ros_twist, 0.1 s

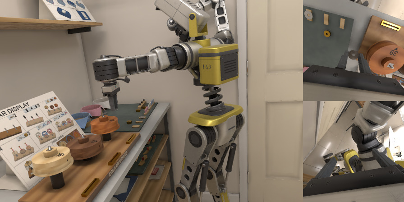R 176 -161 393, -73 -24 -64, -69 19 70, 110. L 300 375 147, 1 0 -100, -62 79 -1, 31. Base. Camera -732 933 467, 76 -59 -26, -63 -77 -11

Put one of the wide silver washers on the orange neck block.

right_twist: {linear: {x: 0.000, y: 0.000, z: 0.000}, angular: {x: 0.00, y: 0.00, z: 0.00}}
right_gripper: {position: 0.110}
left_twist: {linear: {x: -0.118, y: 0.168, z: 0.112}, angular: {x: 0.00, y: 0.00, z: 0.00}}
left_gripper: {position: 0.000}
cmd_vel: {linear: {x: 0.000, y: 0.000}, angular: {z: 0.00}}
